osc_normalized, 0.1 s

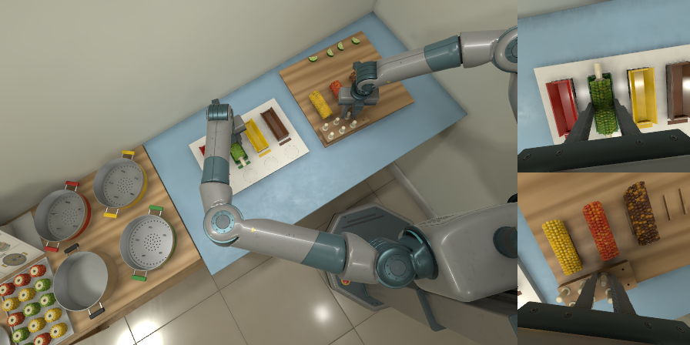R 590 91 58, 0 0 -100, -32 -95 0, 30. L 608 558 50, 0 0 -100, 24 -97 0, 45. Base. Camera 187 499 1086, 26 -1 -96, -27 -96 -7

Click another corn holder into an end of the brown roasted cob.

[0.000, 0.000, 0.000, 0.000, 0.000, 0.000, 1.00, 0.000, 0.000, 0.000, 0.000, 0.000, 0.000, 0.03, 0.000, 0.000, 0.000]
